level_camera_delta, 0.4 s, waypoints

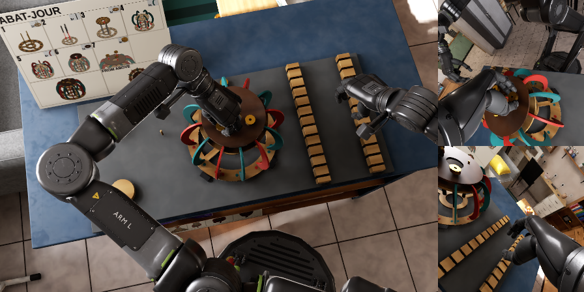R 309 955 364, 0 100 0, -53 0 85, 36, tips 15 22 124, 23 72 125, 6 72 125, -10 40 66, -21 39 60. L -4 959 318, 0 100 0, -85 0 53, 17, tips 15 -31 124, 24 -63 125, 6 -63 126, -10 -42 58, -22 -41 52. Base. Camera 1165, -1 96 27, 100 1 0

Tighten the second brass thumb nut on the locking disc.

R500500500500500500501t500500501i500500501m500501500r500500500l500500500 L500500500500537500485t500498500i500502499m500501500r500500500l501500501 B500500500
